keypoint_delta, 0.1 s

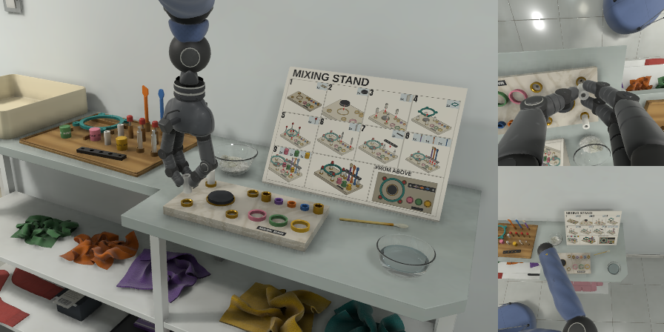R -114 427 927, -4 100 8, -83 -8 55, 3, tips 0 -14 176, 15 12 177, -15 10 177. Base. Camera 518, 1 40 92, 100 -3 0

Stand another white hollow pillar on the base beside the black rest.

R501505504493501495501501490t500506498i500495498m500494498 B500500500
